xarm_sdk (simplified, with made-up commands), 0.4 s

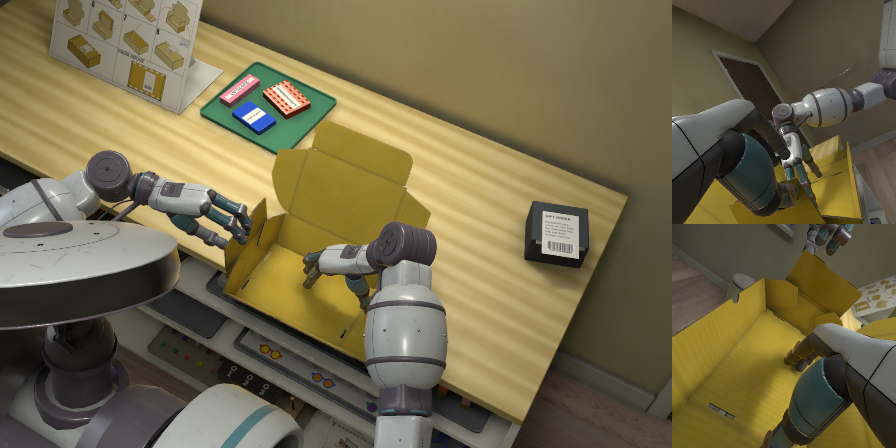R 632 -18 840, 1 3 -100, -2 100 3, 119, tips 22 -13 152, 29 126 155, 6 126 153. L 549 177 987, 19 -65 -74, -21 71 -68, 36, tips 21 -30 153, 30 -86 154, 6 -86 154. Base. Camera -182 -436 2206, 55 29 -78, 50 -87 3
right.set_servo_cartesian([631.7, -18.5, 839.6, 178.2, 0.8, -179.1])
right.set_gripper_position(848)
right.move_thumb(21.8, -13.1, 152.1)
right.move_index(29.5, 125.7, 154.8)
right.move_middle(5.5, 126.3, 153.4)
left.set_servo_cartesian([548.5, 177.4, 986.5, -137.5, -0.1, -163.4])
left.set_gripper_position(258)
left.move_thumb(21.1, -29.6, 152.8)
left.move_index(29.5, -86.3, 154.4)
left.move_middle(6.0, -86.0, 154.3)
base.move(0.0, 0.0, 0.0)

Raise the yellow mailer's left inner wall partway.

right.set_servo_cartesian([631.3, -19.8, 838.7, 177.4, 0.2, -179.0])
right.set_gripper_position(818)
right.move_thumb(21.5, -9.2, 153.1)
right.move_index(29.4, 125.7, 155.1)
right.move_middle(6.2, 125.9, 154.1)
left.set_servo_cartesian([548.7, 246.6, 984.0, -134.3, 0.0, -163.4])
left.set_gripper_position(241)
left.move_thumb(21.4, -31.8, 153.1)
left.move_index(29.5, -86.4, 154.4)
base.move(-0.1, 0.0, 0.0)
